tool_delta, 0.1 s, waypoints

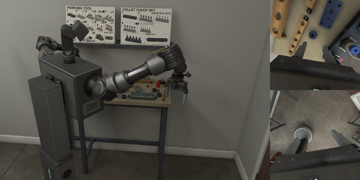R 248 715 1269, 0 100 0, 73 0 -68, 110. L -471 926 1978, 2 97 26, 22 24 -94, 55. Base. Camera 1032, 1 46 89, 100 -1 0

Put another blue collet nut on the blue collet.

R500499500 L509489518507504474500
